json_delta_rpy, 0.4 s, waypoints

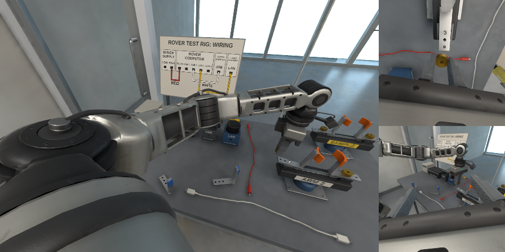R 400 -184 1150, 16 99 -7, 97 -14 20, 110. L 562 149 951, -1 0 -100, -92 -40 1, 24. Base. Head 52 38. Camera 93 68 1329, 49 62 -62, 79 -62 0

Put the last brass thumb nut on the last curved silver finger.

{"right": {"position": {"x": -0.3, "y": 0.7, "z": 0.5}}, "left": {"position": {"x": 20.6, "y": -36.2, "z": -6.4}, "rotation": {"roll": -0.1, "pitch": -0.4, "yaw": 5.3}, "grip": 0.00}, "base": {"forward": 0.2, "left": 0.0, "turn_left": 0.0}}
